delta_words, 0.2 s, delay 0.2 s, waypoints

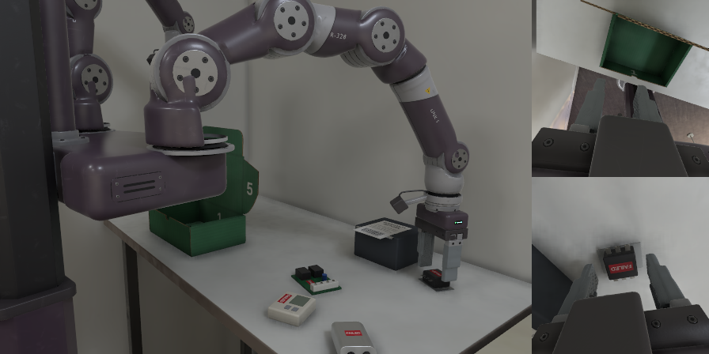R 342 338 786, 0 100 0, 27 0 -96, 64. L -226 51 1127, -1 100 0, 72 0 -69, 39. Base. Camera 375, 0 19 98, 100 0 0

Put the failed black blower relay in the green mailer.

R left 1 down 13 tipaway 0 L right 0 cw 1 B500500500
